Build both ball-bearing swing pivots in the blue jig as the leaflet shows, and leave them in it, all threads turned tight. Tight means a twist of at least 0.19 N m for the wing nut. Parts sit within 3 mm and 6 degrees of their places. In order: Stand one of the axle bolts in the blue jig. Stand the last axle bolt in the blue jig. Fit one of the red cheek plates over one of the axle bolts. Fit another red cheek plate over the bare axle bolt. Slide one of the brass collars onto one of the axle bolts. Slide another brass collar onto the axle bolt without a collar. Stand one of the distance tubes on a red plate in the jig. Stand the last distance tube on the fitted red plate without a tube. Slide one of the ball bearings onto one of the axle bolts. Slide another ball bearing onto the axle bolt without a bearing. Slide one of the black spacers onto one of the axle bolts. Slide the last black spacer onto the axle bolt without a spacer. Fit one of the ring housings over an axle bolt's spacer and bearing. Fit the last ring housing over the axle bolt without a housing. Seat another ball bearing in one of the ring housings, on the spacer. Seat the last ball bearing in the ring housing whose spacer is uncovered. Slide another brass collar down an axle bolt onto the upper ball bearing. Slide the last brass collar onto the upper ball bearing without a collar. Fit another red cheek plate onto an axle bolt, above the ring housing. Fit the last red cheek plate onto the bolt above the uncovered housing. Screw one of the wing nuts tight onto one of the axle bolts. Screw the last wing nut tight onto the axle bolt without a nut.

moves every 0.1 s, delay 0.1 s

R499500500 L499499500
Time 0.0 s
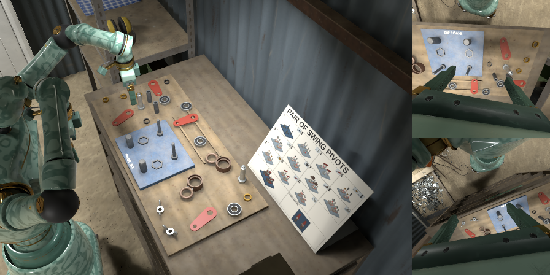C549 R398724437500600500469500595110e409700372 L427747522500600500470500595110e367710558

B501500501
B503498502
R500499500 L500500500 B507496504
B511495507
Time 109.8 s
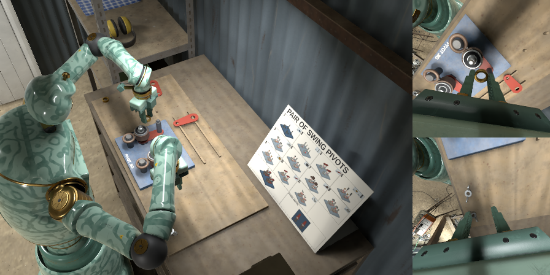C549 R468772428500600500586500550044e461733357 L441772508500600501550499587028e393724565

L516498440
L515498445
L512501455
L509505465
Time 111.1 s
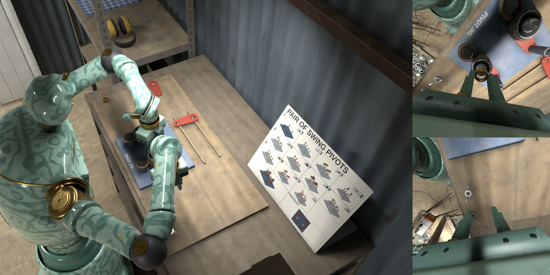C549 R468772428500600500586500551044e460733357 L450774477500600501550499587028e412722538

R507499486500491500500 L501487499503500509500
R508499485500490500500 L501498499504500511500
R508499486500491500500 L501509499505500511500
R505500489500493500500 L501513500503500507500
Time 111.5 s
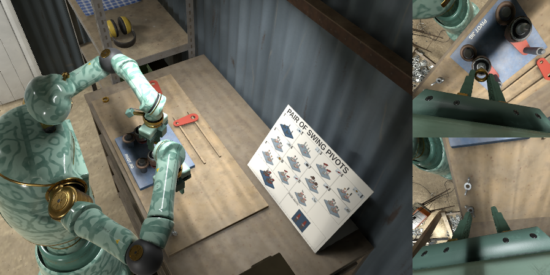C549 R471772422500600500579500561044e458733353 L450771477489599505550501587028e413719532

R503500493500495500500 L500510500
R501499497 L499505500500500500500
hold
hold
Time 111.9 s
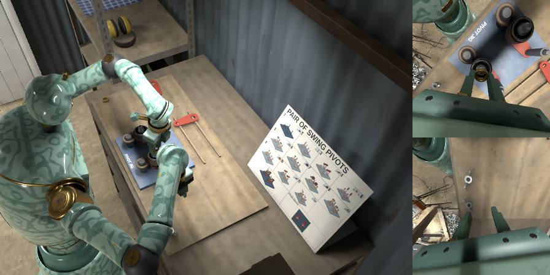C549 R473772419499600500574500567044e456734350 L450775477483598507549502587028e415721529

hold
L499505500
L499510500
L499514500
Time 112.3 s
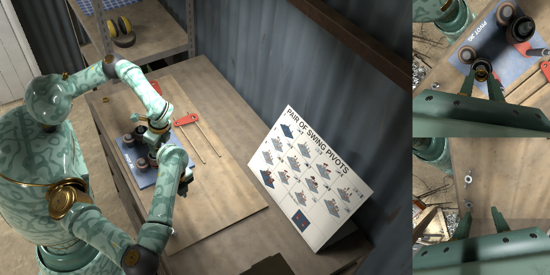C549 R473772419500600500574500567044e456734350 L450777476483598507549502587028e415721529

L499515500
L499513500
L500512500
L500510500
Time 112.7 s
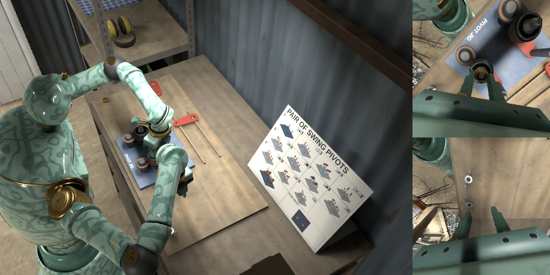C549 R473772419500600500574500567044e456734350 L450781477483598507549502587029e416724530

R500500500
hold
hold
L500502500
L500498500
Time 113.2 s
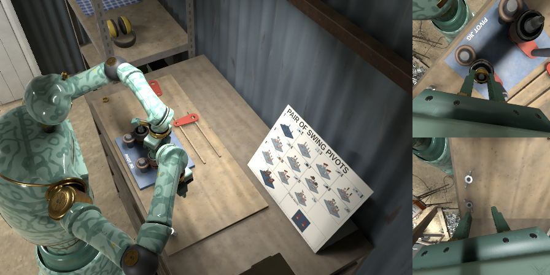C549 R473772419500600500574500567044e456734350 L450782477483598507549502587028e416725530

L500490500
L500482500
L499482500
L499488500
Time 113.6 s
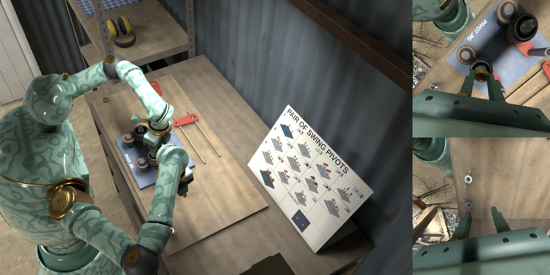C549 R473772419500600500574500567044e456734350 L451777477483598507549502587028e415723530

hold
hold
hold
R494504503 L499496500
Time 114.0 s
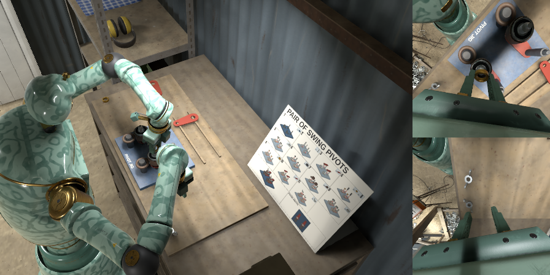C549 R473772419499600500574500567044e456734350 L451775477483598507549502587028e415721529

R486510507 L499493500499500498500
R475519513 L499493500495500491500e496502518
R467528517e505505503 L499495500492500484500e492508531
R467535518e509511509 L499501501490500480500
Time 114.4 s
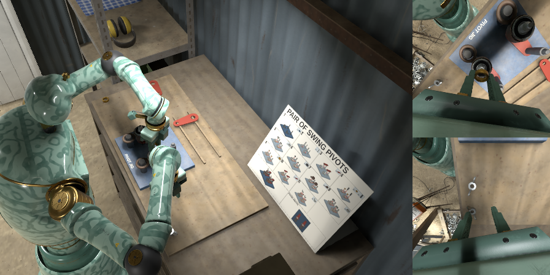C549 R465778423500600500574500567044e457736351 L450773476492600503550502587028e414720532

R471537515500501500500 L499505500490500480500
R482531509 L499507499492500486500
R492521504 L499503499495500492500
R496510501 L499501499498500496500
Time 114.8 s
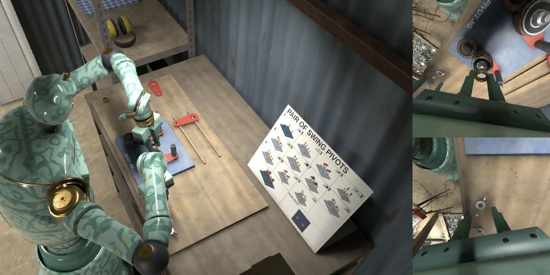C549 R455792428500600500575500566044e461740356 L450775477516598491550500587028e410726546

R499503500
hold
hold
hold
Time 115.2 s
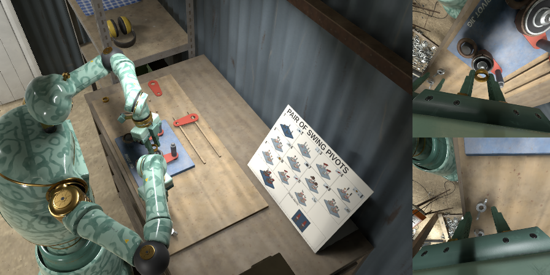C549 R455794428500600500575500566044e461742356 L450775476518598490550500587028e409728547

hold
L499505500
L499511500
L500515500
L500515500
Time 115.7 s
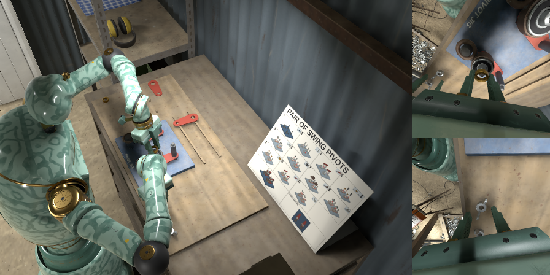C549 R455794428500600500575500566044e461742356 L450779476518598490550500587028e410729547

L499512499
L498509500
hold
hold
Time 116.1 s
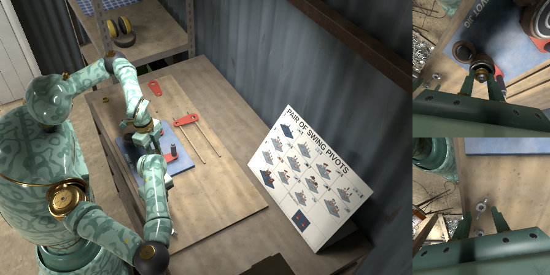C549 R455794428500600500575500566044e461742356 L450783476519598490550499587028e410732548

L499502500
hold
L499502500500500500514
hold
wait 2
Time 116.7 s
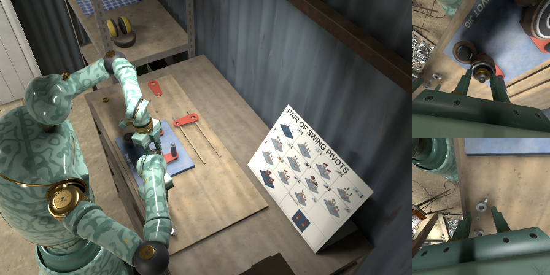C549 R455794428500600500575500566044e461742356 L450783476519598490550499587042e410732548

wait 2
L499500501
L499493501
L498483504500499500500
L491472513500498501500
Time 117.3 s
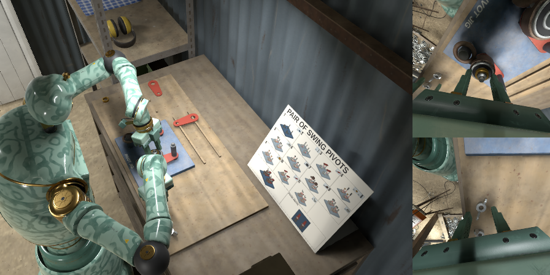C549 R455794428500600500575500566044e461742356 L450781477519598490550499587042e410732548

L482468525500496502500
L473477539500494503500
L466488549500493504506
L463499553501492505500
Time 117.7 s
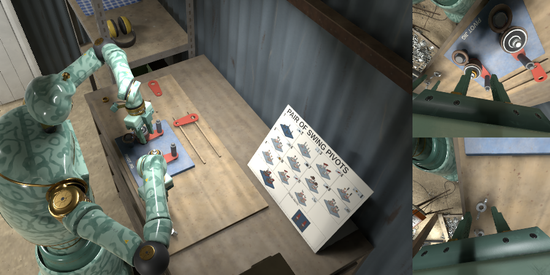C549 R455794428500600500575500566044e461742356 L441771489517598491544501590042e401723556

L462506554501492505500
L461510553501492504500e451512538
L462512553501491504500
L462513554502491505500
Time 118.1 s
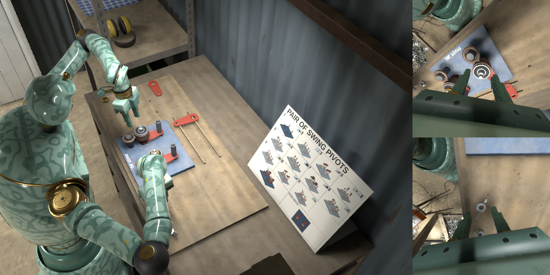C549 R455794428499600500575500566044e461742356 L425773512513599493533503594048e381725574

L462513554502492505500
L462512553502492505500
L462512553502492504500
L462513553502492504500
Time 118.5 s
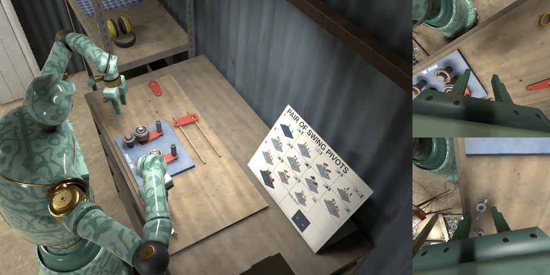C549 R455794428499600500575500566044e461742356 L409778535508600495521503598048e355733585

L462513554502491504500
L462513554502491504500
L463514553502492504500
L466519548503493504500
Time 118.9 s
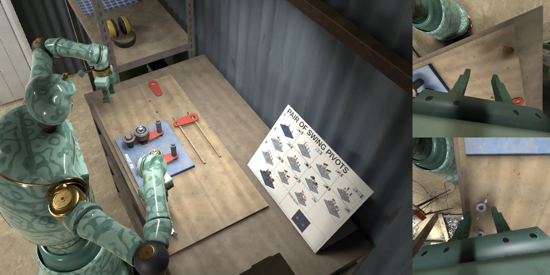C549 R455794428499600500575500566044e461742356 L393784557504600497508502600048e328743585

L471524541503493504500
L481524526
L490520512501498501500
L496512504
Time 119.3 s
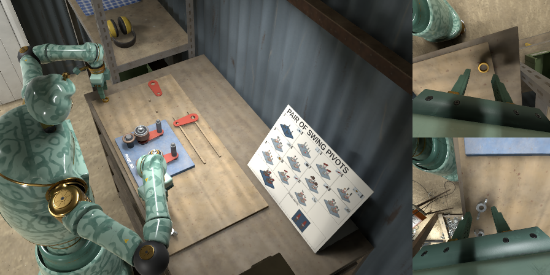C549 R455794428500600500575500566044e461741356 L383794571500600499500501600048e313749580

hold
hold
hold
L500508501
L500517501
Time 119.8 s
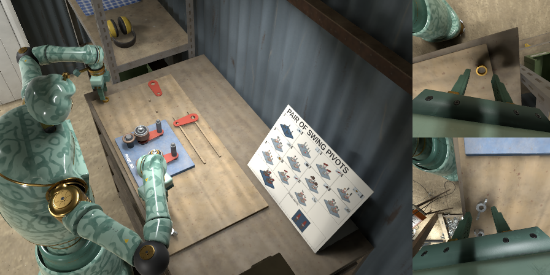C549 R455794428500600500575500566044e461741356 L383796572500600500500500600048e311750580

L500519500
L500516500
L499510500
L499503500500500500460
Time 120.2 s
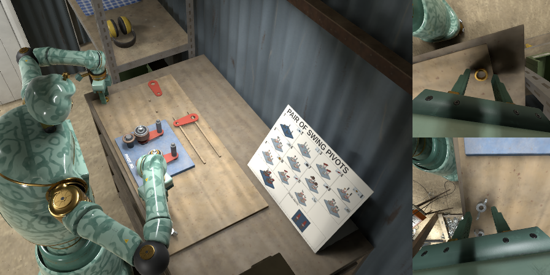C549 R455794428500600500575500566044e461741356 L383803572500600500500500600048e311751579

L500499499500500500460
L500499499500500500462
hold
L500499500
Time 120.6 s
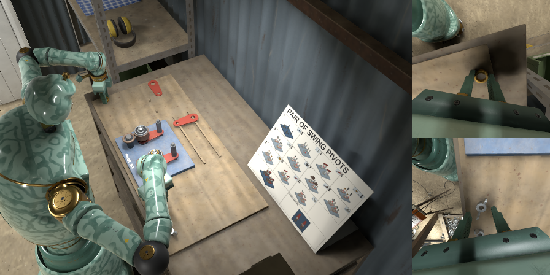C549 R455794428500600500575500566044e461741356 L383804572500600500500500600029e311751579

L500495500
L501490498
L506484492
L511480485
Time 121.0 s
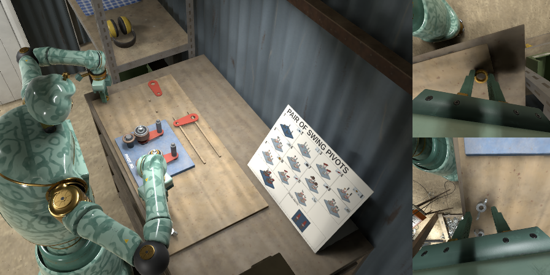C549 R455794428500600500575500566044e461741356 L383801572500600500500500600029e311750580

L519478475
L526478465
L531479458e551480513
L534480455e558474509
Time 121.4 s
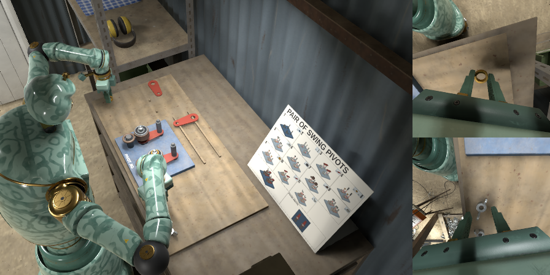C549 R455794428500600500575500566044e461741356 L393792560500600500500500600029e323747584

L535479453
L535479453
L535479453
L535479453
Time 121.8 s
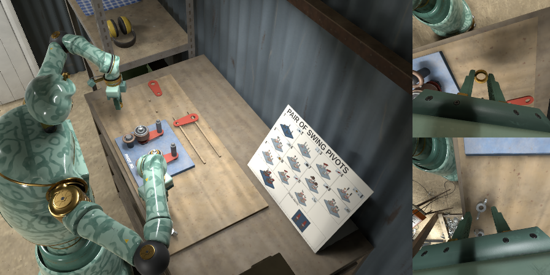C549 R455794428500600500575500566044e461741356 L408783540499600501500499600029e349735586

L535479453
L535480454
L534481456
L531484459
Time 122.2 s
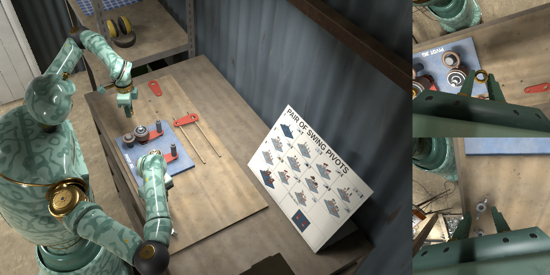C549 R455794428500600500575500566044e461741356 L423774521499600501500499600029e374723577

L525493467
L518503476
L510509487
L504509496500500499500
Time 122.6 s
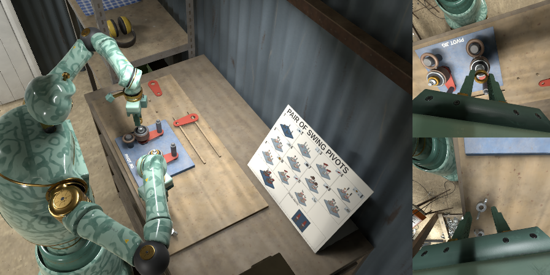C549 R455794428500600500575500566044e461741356 L432773508499600501500499600029e388718566

L500505500
L499502500
hold
hold
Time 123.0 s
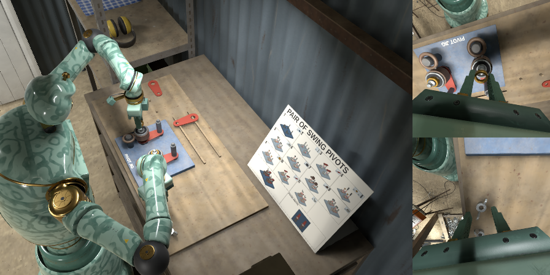C549 R455794428500600500575500566044e461741356 L433775508500600501500499600029e390719565

hold
hold
hold
L500499501
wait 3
L498505500
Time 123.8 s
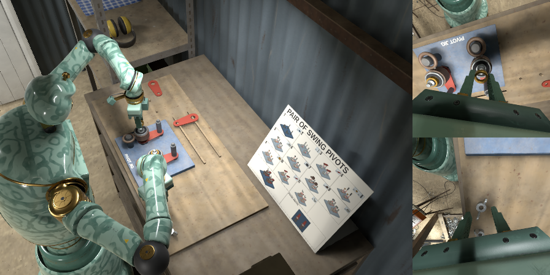C549 R455794428500600500575500566044e461741356 L433775508500600501500499600029e390719565

L498511500
L498515500
L499516500
L500513500e503512503
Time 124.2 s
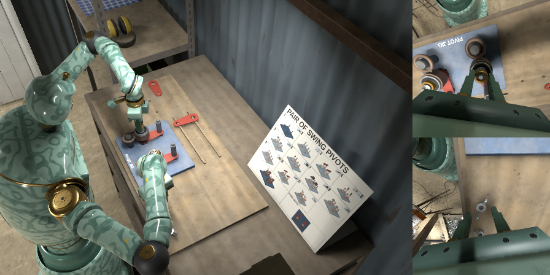C549 R455794428500600500575500566044e461741356 L433780508500600501500499600029e390722566

L499508500
L499504500
hold
hold
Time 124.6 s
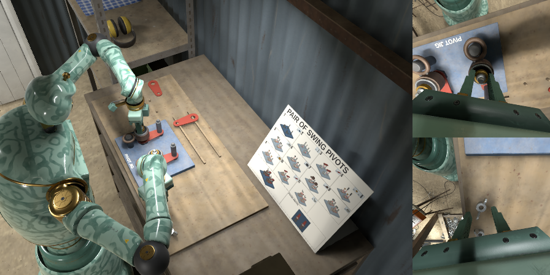C549 R455794428500600500575500566044e461742356 L433783508500600501500499600029e391725567

hold
L499501500500500500514
hold
hold
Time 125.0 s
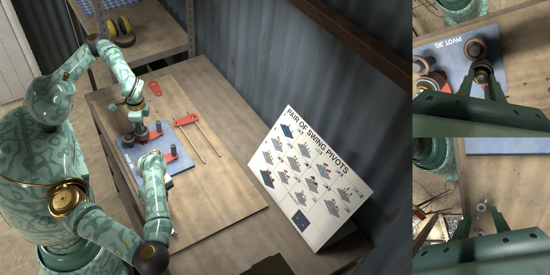C549 R455794428500600500575500566044e461742356 L432783508500600501500499600043e391725567

L500499500
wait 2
L499494500
L500487500
L506479504500498500500
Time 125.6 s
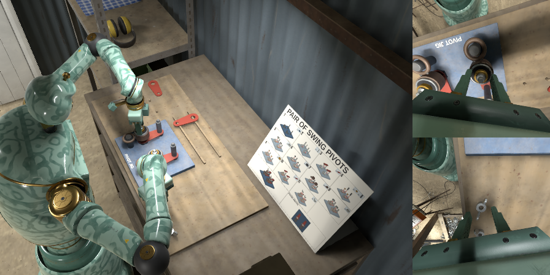C549 R455794428500600500575500566044e461742356 L433782508500600501500499600043e391725567

L518473512500494500500
L531477522500490500518
L543489530500487500500
L550500534500484500500
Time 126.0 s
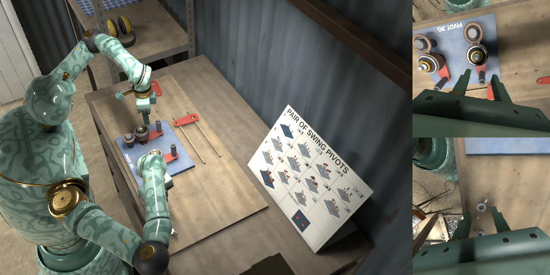C549 R455794428500600500575500566044e461742356 L442772515500600500489500599060e390720565

L551508535501484500500
L548515533501485499500
L543522530501486499500
L536529525500488499500
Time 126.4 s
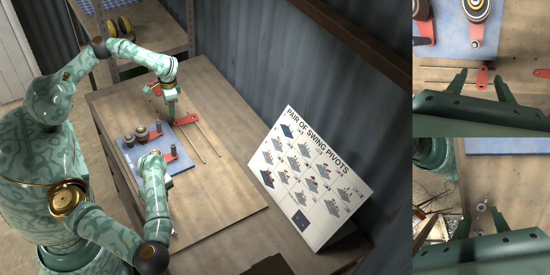C549 R455794428500600500575500566044e461742356 L463776529499600500467499594061e397724561

L527536519501491499500
L517536512501495499500
L508529506501498498500
L502517501
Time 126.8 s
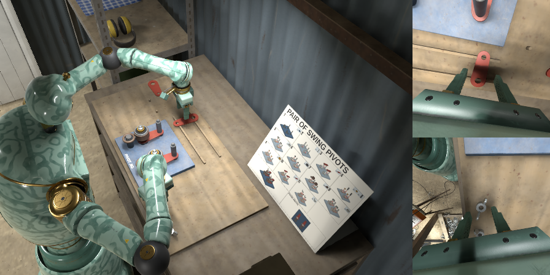C549 R455794428500600500575500566044e461742356 L473790537499600500456499590061e404734557

L500507500
hold
hold
hold
L499508500
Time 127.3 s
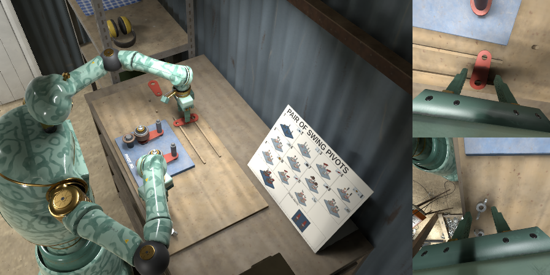C549 R455794428500600500575500566044e461742356 L474793537500600501456499590061e405736558

L499517500
L499520500
L500516500
L500509500
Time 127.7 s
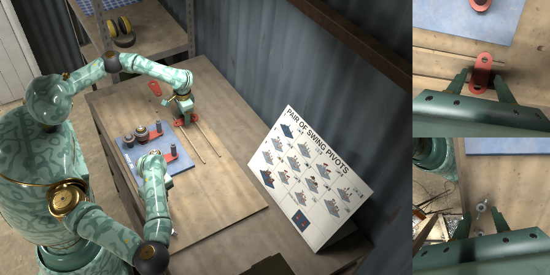C549 R455794428500600500575500566044e461742356 L474799537500600501456499590061e405740558

L499502500500500500460
L499499500500500500460
L499499500500500500460
L500500500500500500490
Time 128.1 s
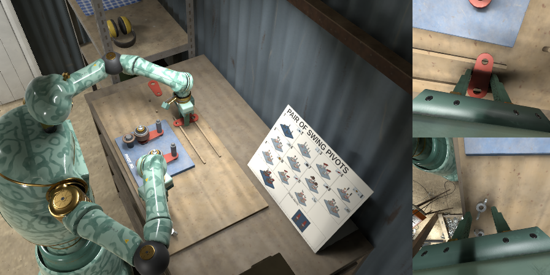C549 R455794428500600500575500566044e461742356 L474802537500600501456499590041e405741558

L500498500500500500490
L499491499500500500490
L499480498500502500500
L497465492500512500500
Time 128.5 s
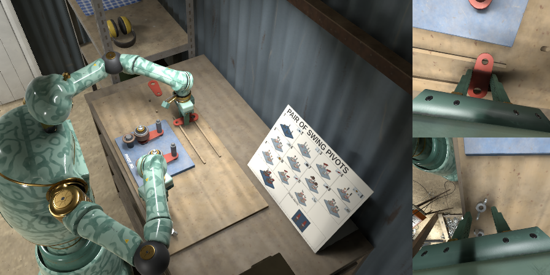C549 R455794428499600500575500566044e461742356 L474800537500600501457499590041e405740558

L495455485500524500500
L494458478500536500500
L492468473500543500500
L491477470500546500500
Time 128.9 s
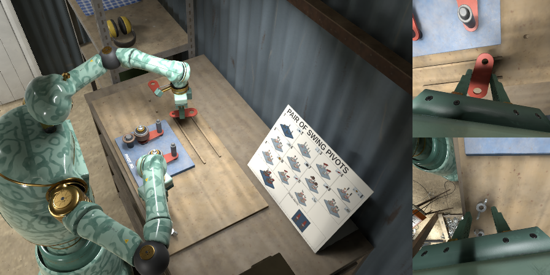C549 R455794428500600500575500566044e461742356 L472783530500600501496499600041e405733557

L491482470500547500500
L491487471500547501500
L491490471500547501500
L492492470500547500500
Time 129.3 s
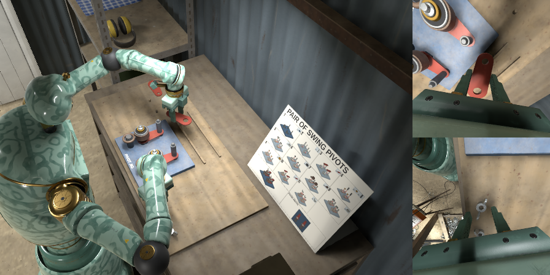C549 R455794428500600500575500566044e461742356 L468776517500600501562499579041e407733554

L491493470500547500500
L491495471500547500500e509512489
L491496471500546500500e510513487
L491496471500546500500e510513486
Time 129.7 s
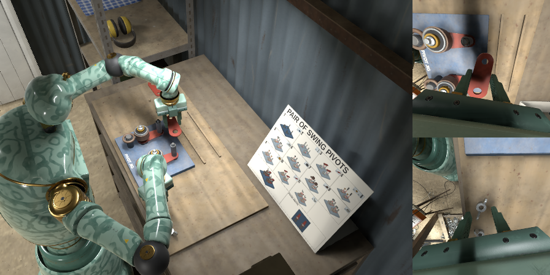C549 R455794428500600500575500566044e461741356 L465774504500600501598500520041e410736550

L491496470500547500500
L492496471500547500500e509505484
R499499500 L491496471500546500500e507499485
L491497471499546500500e507500485
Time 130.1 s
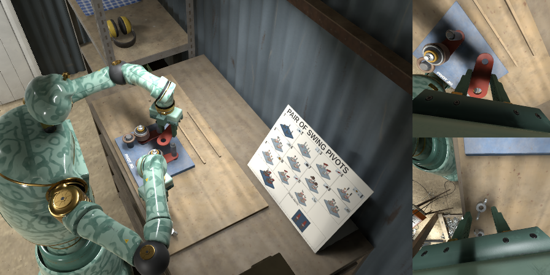C549 R455794428500600500575500566044e461741356 L461773492500600501587500451041e415740543

L491500473499544500500e506501486
L494506481500531500500e504505491
L496509490500516500500
L498507496500506500500
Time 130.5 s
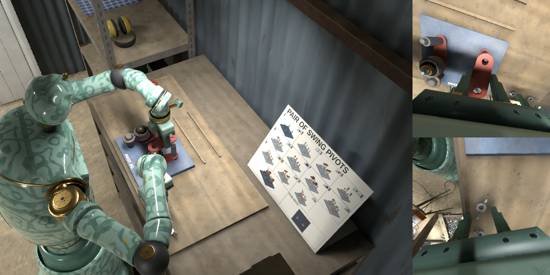C549 R455794428500600500575500566044e461741356 L459774482500600501550501413041e417741537

hold
hold
hold
L500503501
